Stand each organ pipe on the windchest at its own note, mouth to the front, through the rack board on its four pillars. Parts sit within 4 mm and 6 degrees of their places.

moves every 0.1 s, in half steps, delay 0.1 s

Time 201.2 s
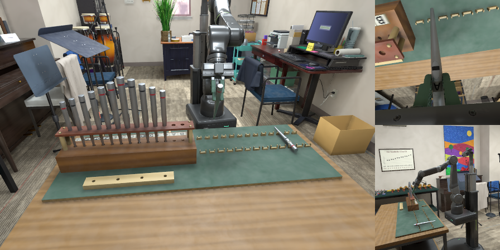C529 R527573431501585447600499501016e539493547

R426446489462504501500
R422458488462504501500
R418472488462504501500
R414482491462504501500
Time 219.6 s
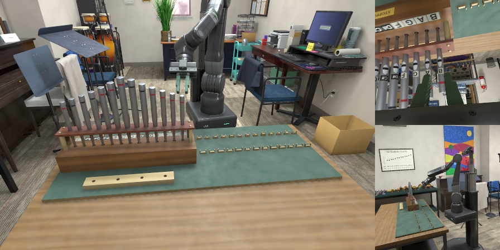C529 R496572449495562421600500494021e542489562

R502448500e503458506
R500456500e500458500
R500460500e500458498
R500458500e500458500
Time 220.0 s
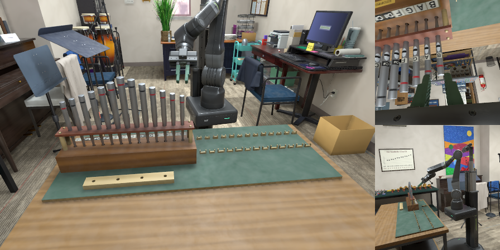C529 R496562449495562421600500494021e542480563

R502460500e500458500
R502458500e500458500
R502458500e500458500
R500460500e500458498
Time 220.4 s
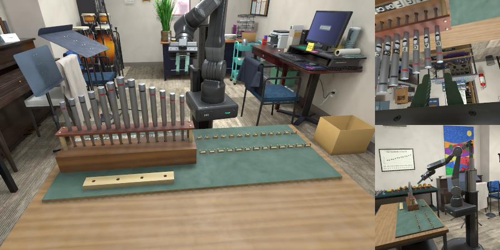C529 R496553449495562421600500494021e542471563

R500472500e497458492
R500486500e497474492
hold
hold
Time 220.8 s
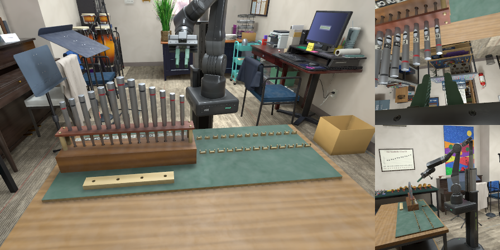C529 R496548449495562421600500494021e542463562

hold
hold
R498500498502504500523
R491502495506512499500
R485504490510520499500
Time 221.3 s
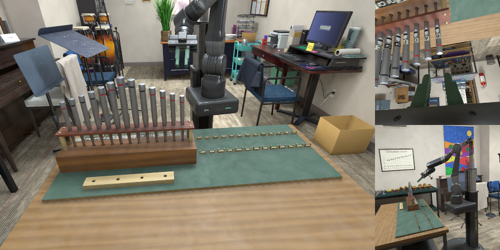C529 R495548449495562422600500493021e542463562

R480502486512526499500
R476502483514532498500
R475502481516534496500
R473502481515536494500
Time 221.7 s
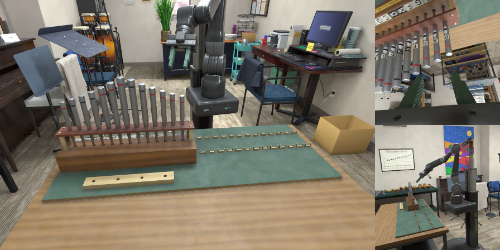C529 R491549446482569430597500475044e540463558

R474502485513536494500
R476502485513536494500
R476504485515534492500
R476504483513534490500
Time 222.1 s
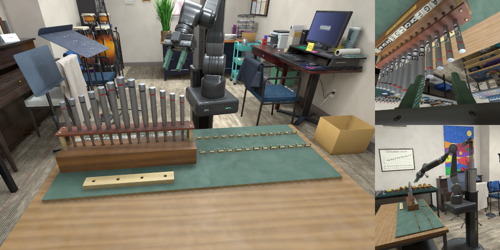C529 R486550442469577444587500451044e537463549

R476502485513534490500
R478502487513534488500
R480502486513536488500
R480504484511536489500
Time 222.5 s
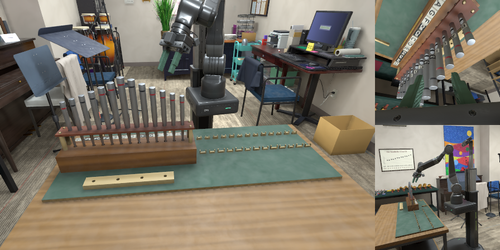C529 R481551439463585461572500431044e535464539

R480502484510534487500
R480502486508534487500
R482502484508534487500
R482502484508534485500
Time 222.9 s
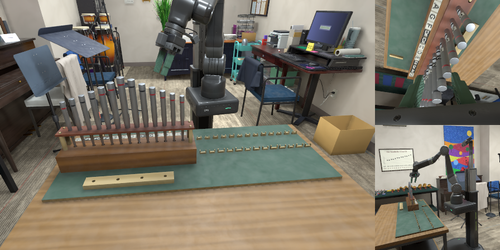C529 R476551435464591478552500415044e532467527

R482500484506534483500
R482500486504534485500
R482500488504534485500
R484498488504534483500
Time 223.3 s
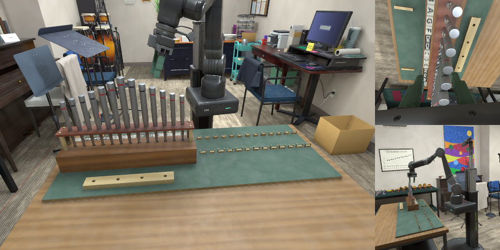C529 R472552431470595491529500404044e528470517

R484496488502534484500
R483494490502534484500
R483494492500532484500
R485494490498532482500
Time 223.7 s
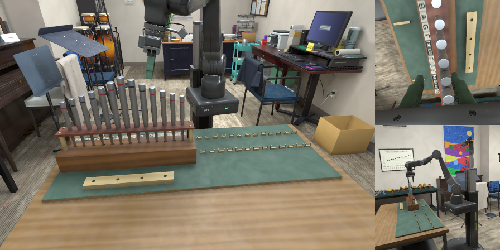C529 R468552429481598499503500400044e523475508

R485494490498534482500
R485494490498534484500
R487496492498530486500
R491494493497522490500
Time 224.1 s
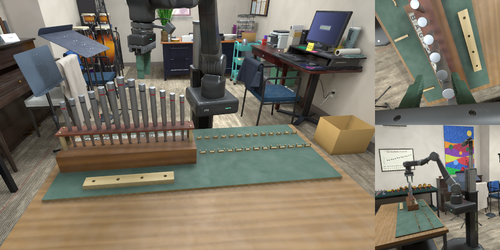C529 R464551426494600501478500402044e517479503

R494496497497516492500
R498496500
R500498502
hold
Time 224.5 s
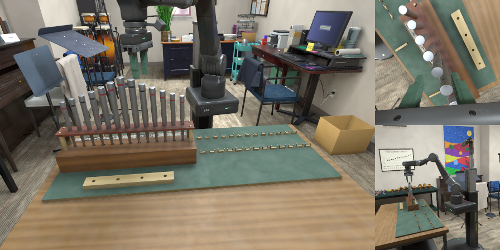C529 R463550424500600500467500406044e515481501

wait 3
R502498504
hold
R502496504
hold
hold
R500512504
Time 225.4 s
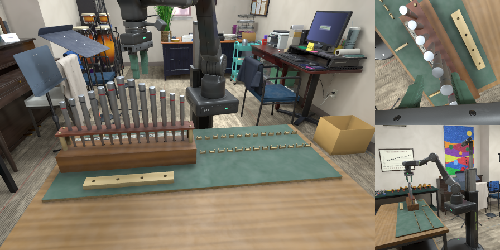C529 R463550424500600500467500406044e515481501

R500526504
R500538502498502500500
R500542502
R500540504
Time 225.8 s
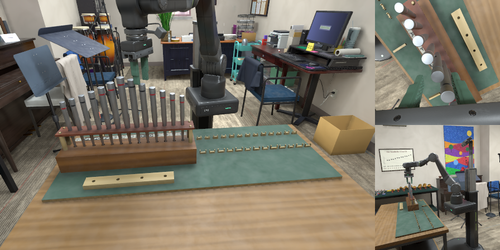C529 R463556425500600500466500406044e514481500

R500530504
R500516502
hold
hold
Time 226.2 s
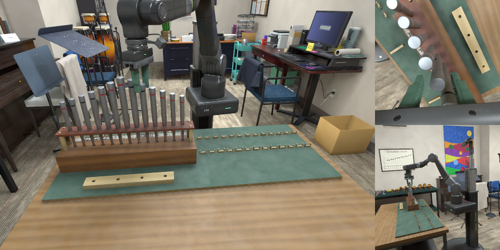C529 R462562425500600500466500406044e514482499

R502496504500500500473
hold
hold
R502498502
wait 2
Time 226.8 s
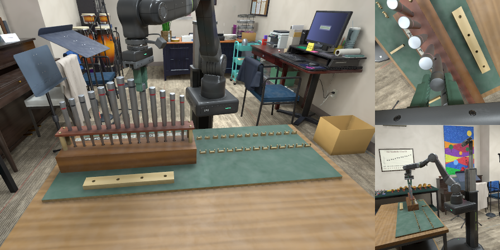C529 R462562425500600500466500406022e514482499

R502498502500496500500
R502498502500478500500
R500498504498458500500
R500498504498444500500
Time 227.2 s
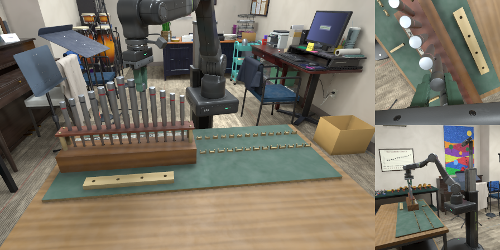C529 R462562424500600500472500404022e514482499

R502498502500436500500
R502498502500430500500
R502498502500430500500
R502498504500438500500
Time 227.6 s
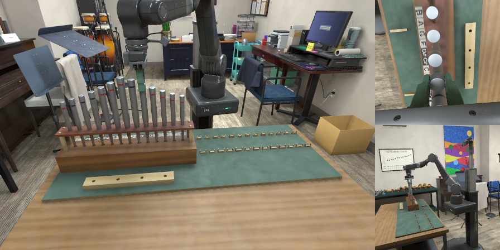C529 R462562425500600500518500402022e514482499

R502498504500450500523
R502498504500470500500
hold
R500498502
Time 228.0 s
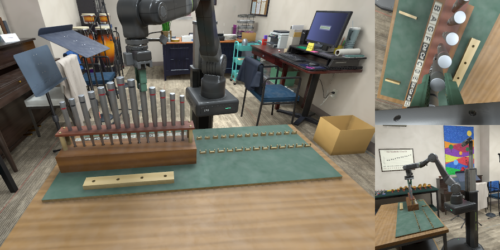C529 R462562425500600500552499415022e514482499

hold
hold
hold
R500498502500506500500
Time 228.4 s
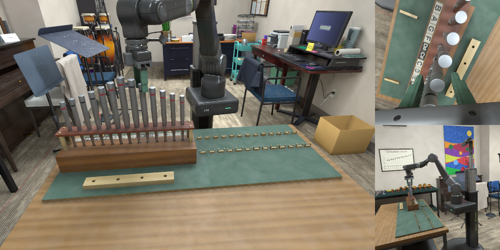C529 R462562425500600500552500415045e514482499

R498496502500512500500
R494494503500522500500
R492492503500530500500
R490492501498534500500
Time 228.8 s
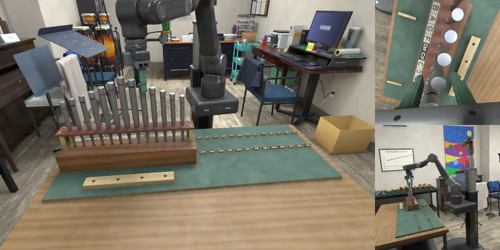C529 R462562425500600500544500410045e513482499

R490494501498536500500
R490494501500536500500
R490492501500536500500
R490492501500538500500
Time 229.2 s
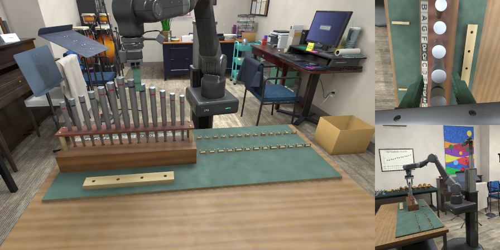C529 R459561424500600499520499402045e512483499

R490492501500538500500
R490494501500536500500
R490494501500536500500
R490492501500536500500
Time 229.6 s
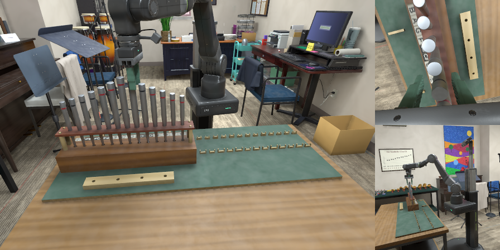C529 R457559424500600500492500400045e511483498

R492492503500532502500
R494494503500524502500
R496494502500516500500
R498496502500508500500
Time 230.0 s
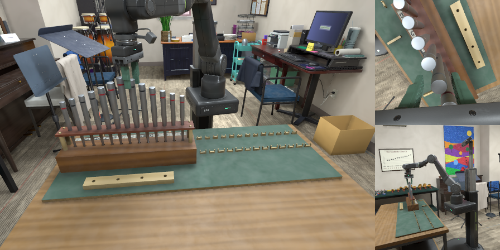C529 R455558424500600500469500405045e510484497

hold
hold
hold
R502498502498500500474
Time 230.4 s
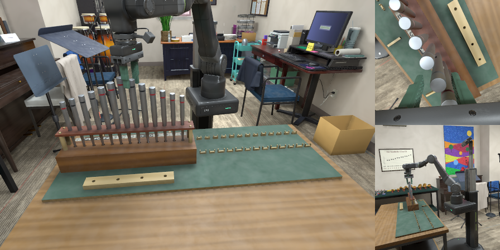C529 R454558424500600500466500406045e510484497

hold
hold
hold
hold
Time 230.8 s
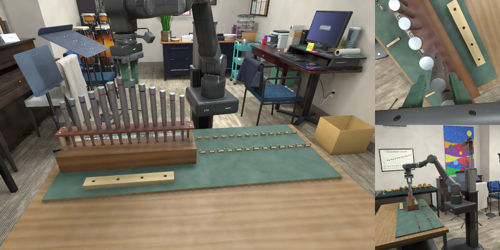C529 R454558424500600499466499406027e510484497

hold
R502498504500496500500
R502498504500480500500
R500498504500460500500
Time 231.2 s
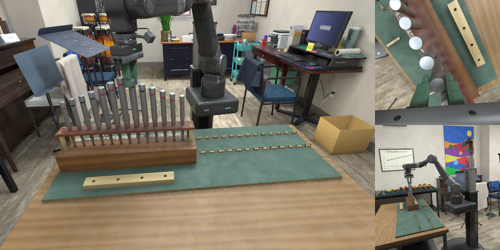C529 R454558424500600499469499405023e510484497

R500498502500442500500
R502498502500434500500
R502498502500430500500
R502498504500430500500
